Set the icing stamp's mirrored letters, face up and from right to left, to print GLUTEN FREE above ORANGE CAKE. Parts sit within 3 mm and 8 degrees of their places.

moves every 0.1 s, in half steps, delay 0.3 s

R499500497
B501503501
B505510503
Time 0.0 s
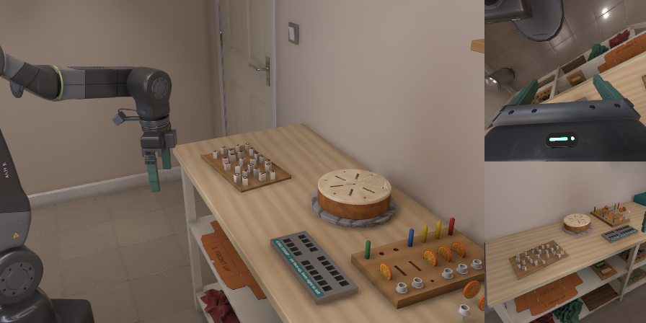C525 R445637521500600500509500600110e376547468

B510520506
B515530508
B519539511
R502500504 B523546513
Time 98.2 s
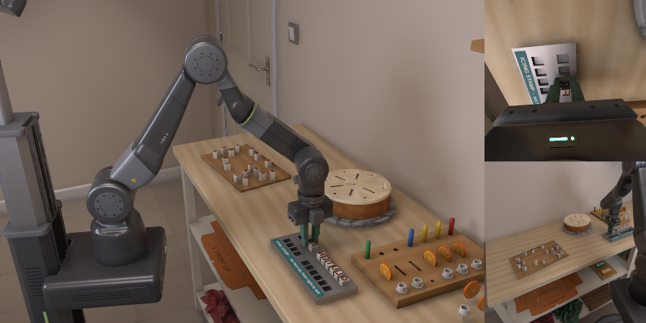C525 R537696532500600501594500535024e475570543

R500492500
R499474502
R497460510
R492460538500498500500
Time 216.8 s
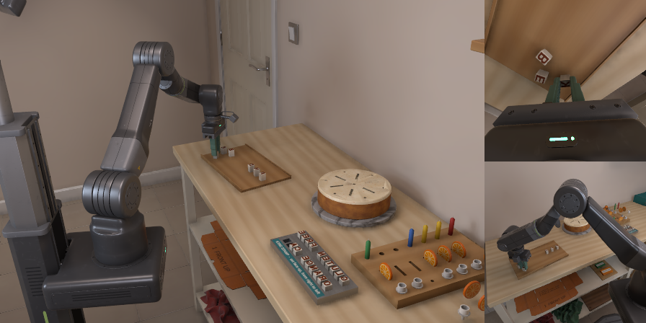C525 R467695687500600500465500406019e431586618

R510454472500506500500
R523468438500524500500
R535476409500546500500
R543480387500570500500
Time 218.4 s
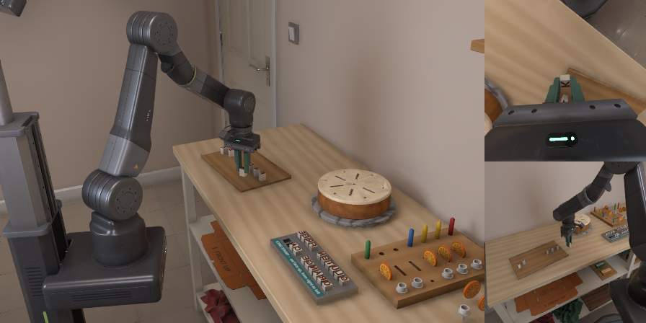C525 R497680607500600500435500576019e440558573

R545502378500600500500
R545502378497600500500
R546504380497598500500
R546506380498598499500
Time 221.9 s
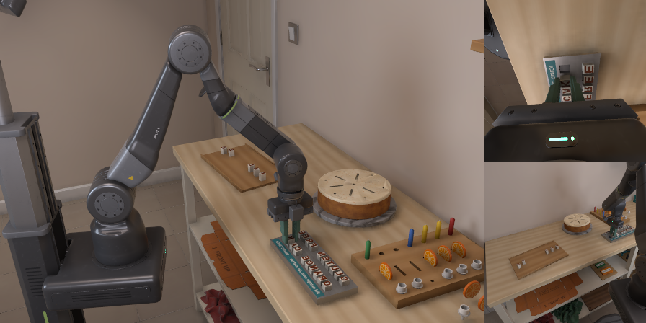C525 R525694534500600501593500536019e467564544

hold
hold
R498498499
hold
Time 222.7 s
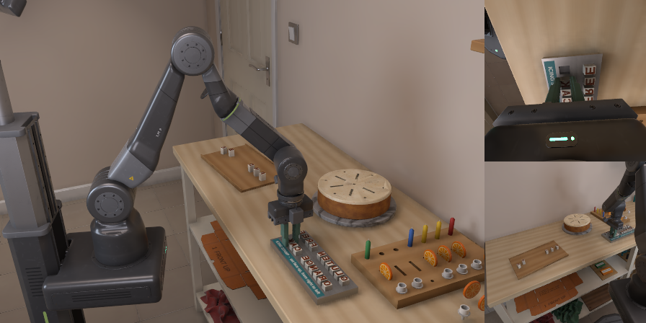C525 R525696533500600501593500536019e468565544

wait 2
R497496500
R497480500
R496466505
R488464529
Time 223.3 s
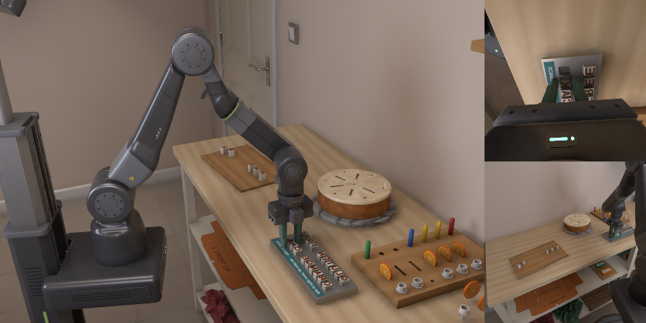C525 R525696534500600501593500536027e468565544

R480472559
R471478588500496500500
R464482608500494500500
R459484617500492500500
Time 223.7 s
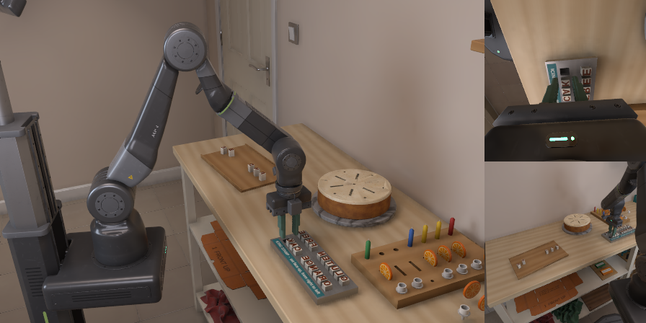C525 R523689540500600501593500536027e461561546

R458488619500492500500
R459490620500490500500
R461492618502490501500
R461494618502492501500
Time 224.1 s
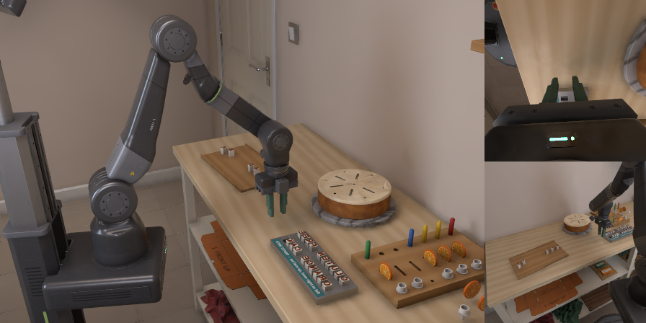C525 R515686564500600500591500541027e453558557

R461496618503492500500
R461496621501490498500
R462496620500490500500
R461498618502492501500
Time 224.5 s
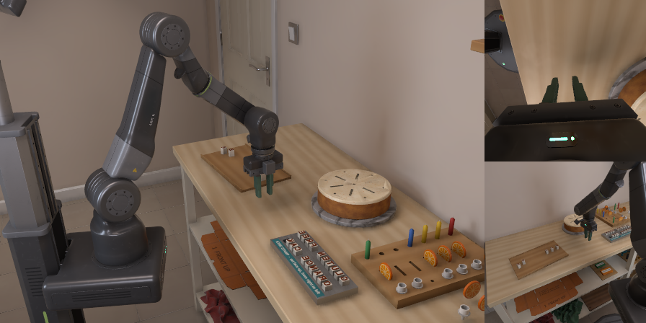C525 R507685590500600500588500547027e448559567

R462498620502492501500
R461498618502490501500
R462500620503490500500
R462500617503492500500
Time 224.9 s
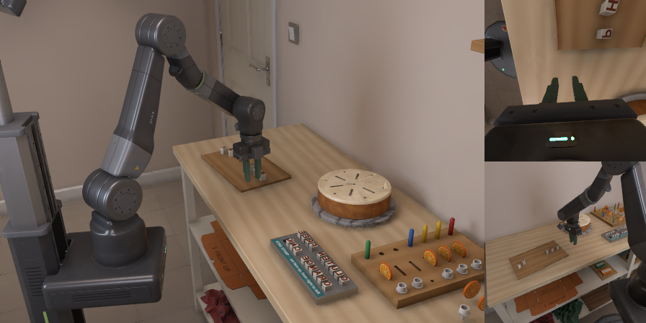C525 R499684616500600499585500553027e444561578

R462502617502492501500
R462502617502492501500
R462502617500490500500
R461502618501490498500
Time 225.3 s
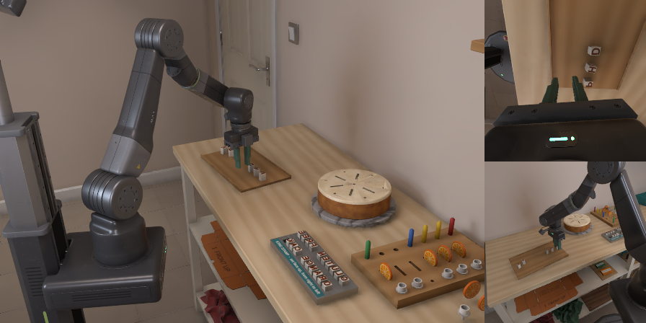C525 R491685642500600500581500558027e441567591

R461504618503492500500
R462506617502492501500
R464506614502492501500
R467508605501492498500
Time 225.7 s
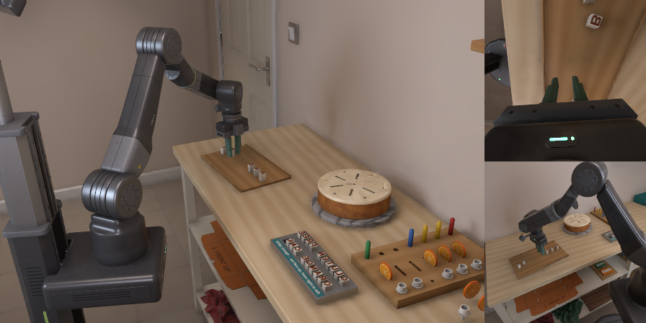C525 R483686667500600500577500563027e438575605

R469510589
R476512566502498501500
R484510544
R492506522
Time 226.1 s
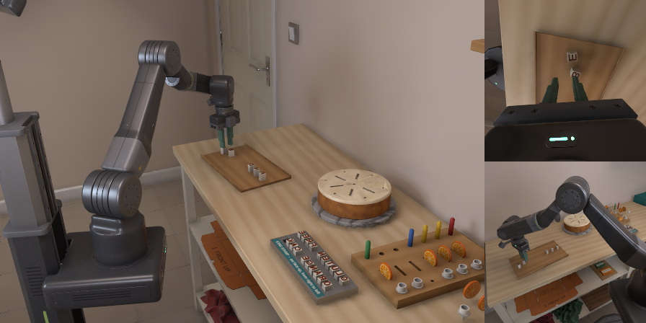C525 R476688690501600499574500567027e435587618

hold
hold
hold
hold
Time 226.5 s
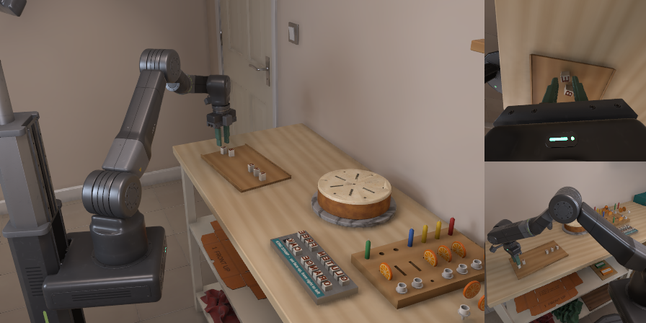C525 R474690697500600500574500567027e434592622

hold
R501498496
hold
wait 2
R498512499
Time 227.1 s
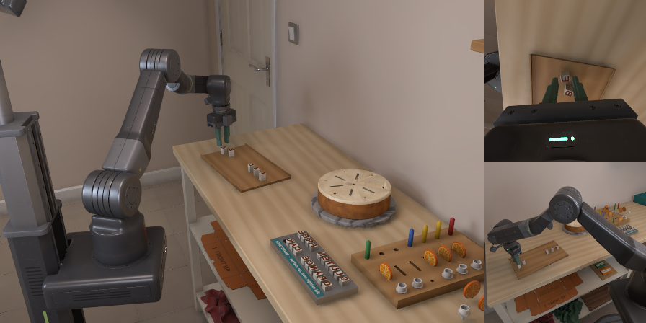C525 R474689696500600500574500567027e435592622

R500524497
R500528497
R500522497500500500486
R498514499
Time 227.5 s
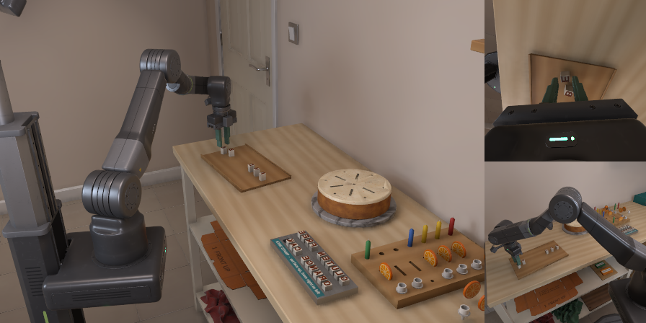C525 R474692696500600500574500567027e435593623

hold
hold
R500498497
hold
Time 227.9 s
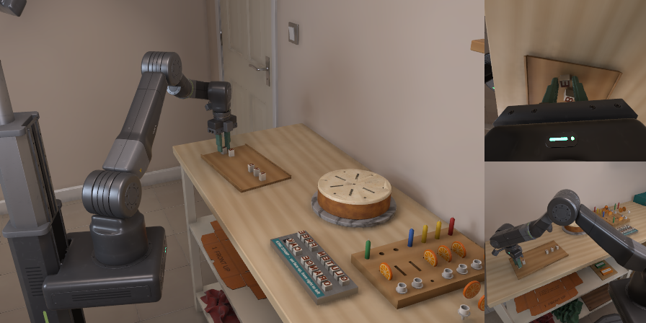C525 R474696696500600500574500567022e435595624

hold
R500498497500500500493
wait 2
R498476499
R498454496
R503448484
R510458466
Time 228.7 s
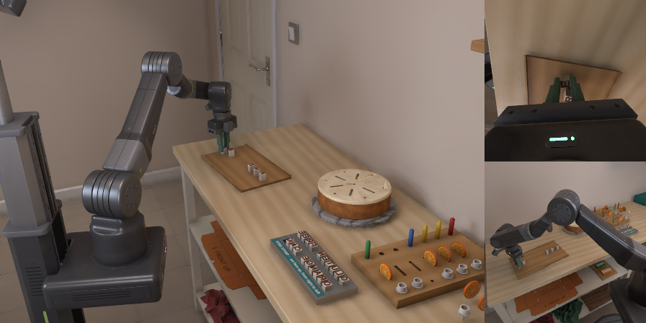C525 R475695696500600500574501567019e435594623

R521468434500502500500
R529474404500504500500
R535480383500506500500
R536486379500508500500
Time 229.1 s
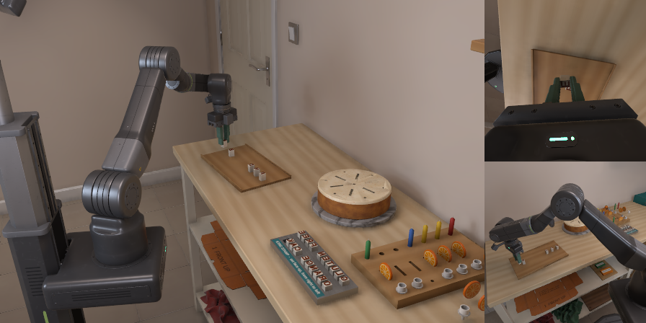C525 R476686692500600500574500567019e435586616

R536490376498510499500
R537492375498510499500
R537492375500510500500
R539492376500510500500
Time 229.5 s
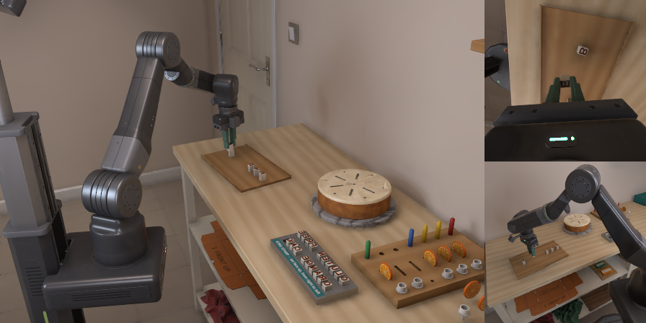C525 R483682667500600501577500564019e438572601

R539494376497510500500
R537496375497510500500
R537498375500508500500
R537498375500508500500
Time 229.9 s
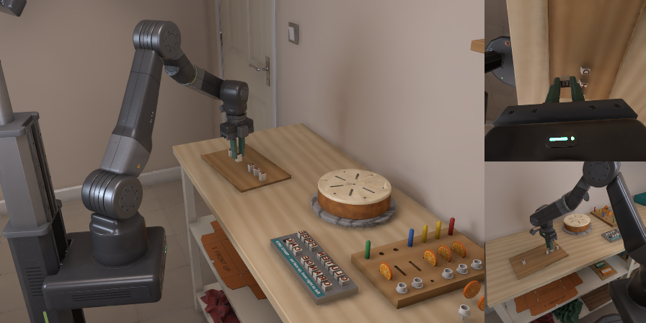C525 R492681641500600501582500558019e441564587

R538498377498510499500
R538500377498510499500
R536500376498510499500
R537502375500510500500
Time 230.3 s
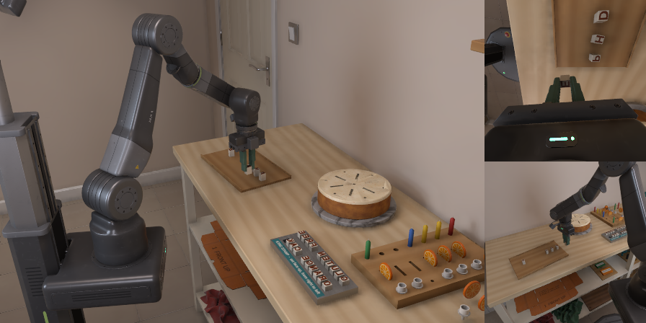C525 R500681614499600501585500552019e443559574

R539502376500510500500
R539504376498508499500
R537506375497508500500
R539506376497510500500
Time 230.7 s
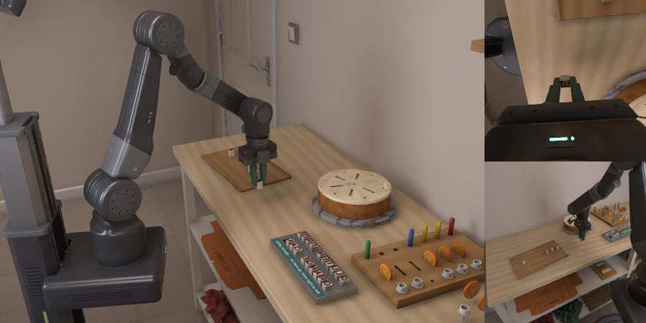C525 R508681588500600501589500545019e447557563

R538510377498510499500
R537512382498508499500
R532514396498506499500
R527516415
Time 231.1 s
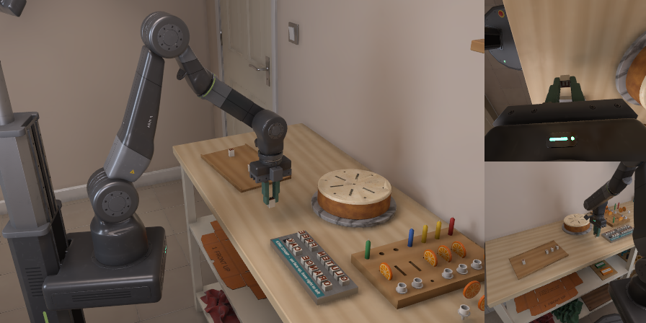C525 R516683561499600501592500539019e453558553

R517518446
R509518471
R503512490500502500500
R501502496500502500500
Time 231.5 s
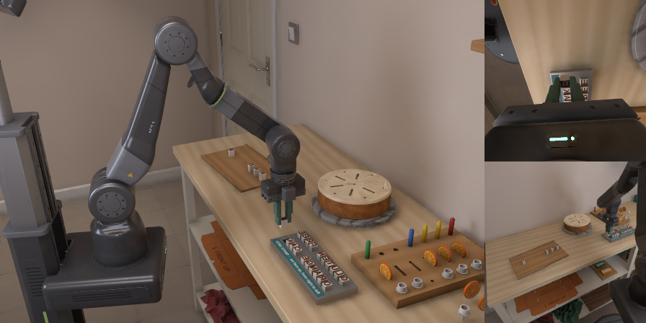C525 R522686541500600500593500536019e459560546

hold
hold
R499500502
hold
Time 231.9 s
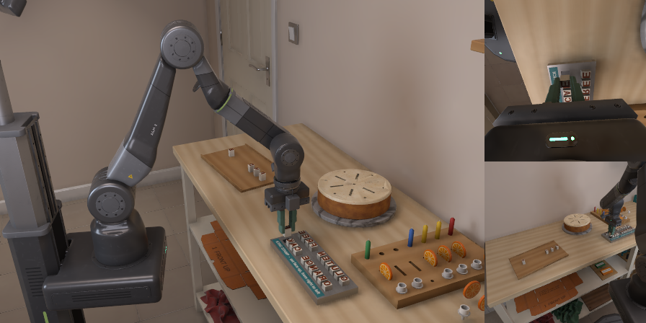C525 R523688538500600500594500535019e461561546

R497500503
hold
hold
hold
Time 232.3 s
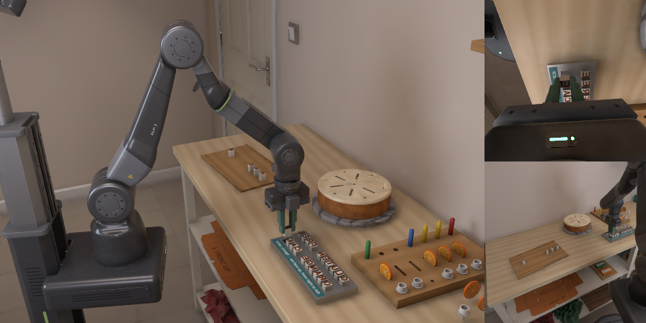C525 R523689538500600500594500535019e461561546

R497502500
R497506500
R499510502
R499510502
R497510500
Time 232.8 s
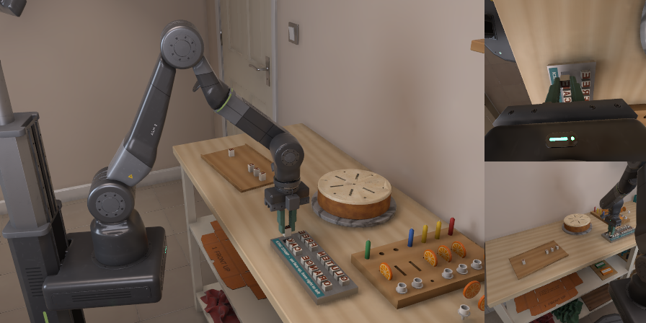C525 R523689539500600500594500535019e462561546

R497510500
R498510499
R498510499
R497510500
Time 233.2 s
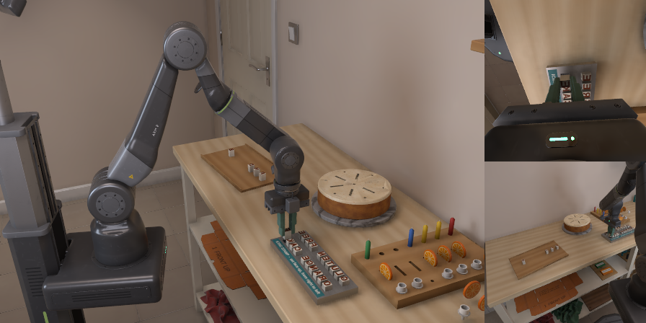C525 R523691539500600500594500535019e464562546

R497510500
R497512500
R497512500
R497510500
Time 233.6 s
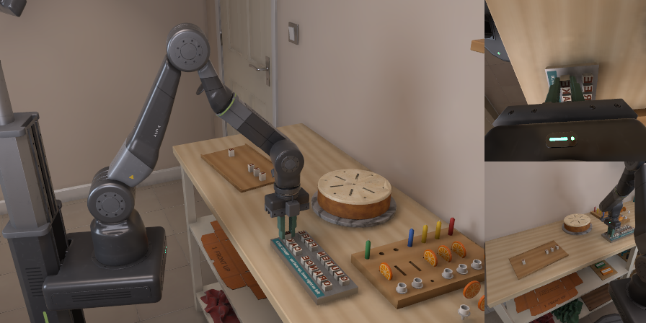C525 R523694539500600500594500535019e465563547

hold
hold
R497502500500500500521
hold
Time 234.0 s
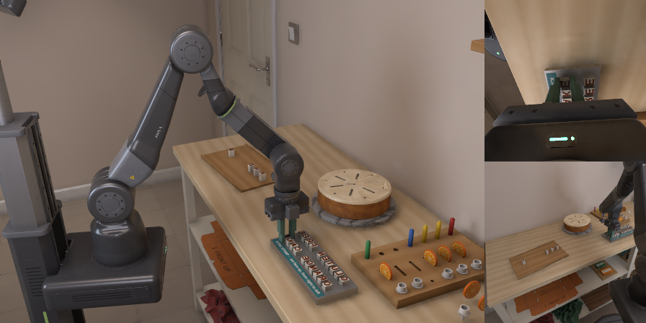C525 R523696539500600500594500535019e467564547

hold
hold
R500492500
R500470500
R500446497500492500500
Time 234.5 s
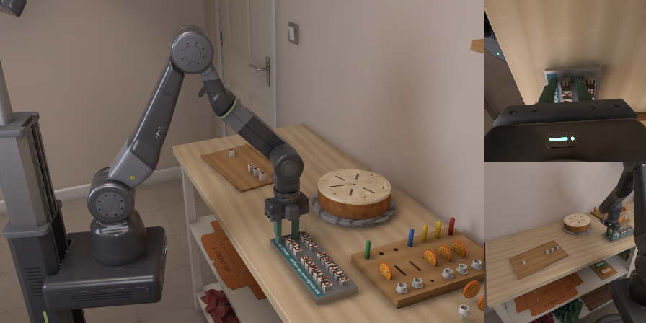C525 R523697539500600500594500535040e467564547

R510428488500464500500
R524422478500434500500
R537426466500412500500
R545436459500400500500
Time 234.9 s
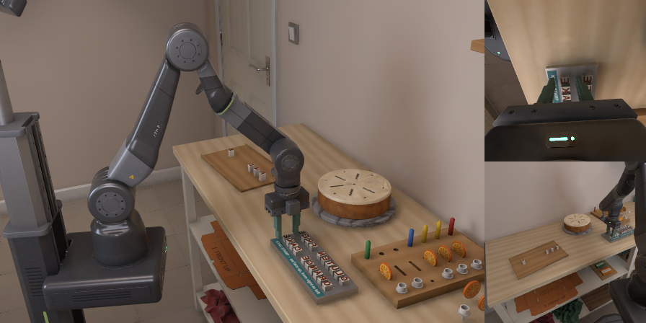C525 R523689538500600500592500540040e461561545

R550446453500396500500
R552452450500396500500
R554456448500396500500
R552460450500404500500
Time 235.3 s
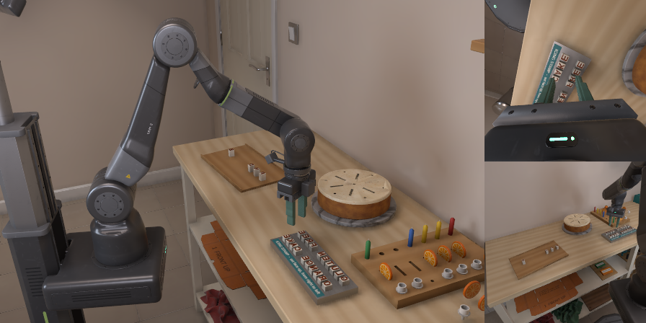C525 R532674531500600500548500588040e459560541

R546468458498428499500
R531478469498456499500
R516488484500480500500
R504494495500494500500
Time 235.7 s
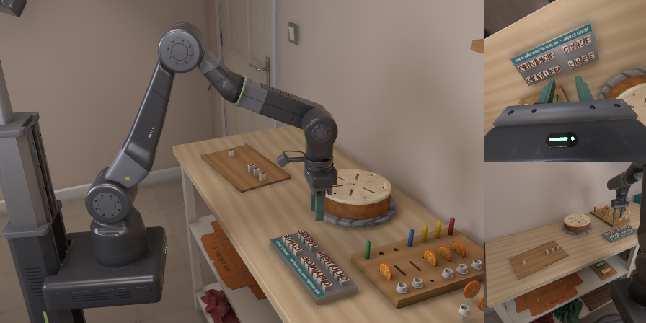C525 R543665520499600500478500598040e464562537

hold
hold
hold
hold
